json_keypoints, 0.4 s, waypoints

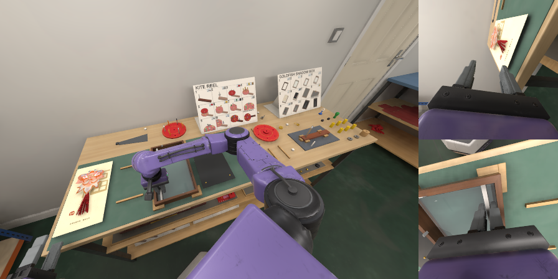R 465 -91 19, -1 0 -100, 41 91 0, 13. L 514 263 75, 91 -40 -12, -11 5 -99, 54. Base. Head -43 45. Camera 109 -56 623, 52 -48 -71, -68 -73 0
{"right": {"points": [465.7, -91.5, 138.8, 457.9, -106.2, 18.8, 471.3, -76.3, 18.7]}, "left": {"points": [404.4, 310.9, 89.2, 509.5, 265.0, 38.0, 517.6, 261.4, 111.6]}, "base": [0.0, 0.0, 0.000], "head": [-0.751, 0.786]}

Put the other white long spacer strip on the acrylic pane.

{"right": {"points": [488.1, -116.2, 167.8, 480.0, -130.6, 47.8, 493.6, -100.7, 47.8]}, "left": {"points": [404.4, 311.0, 89.1, 509.5, 265.1, 37.9, 517.7, 261.5, 111.5]}, "head": [-0.750, 0.786]}
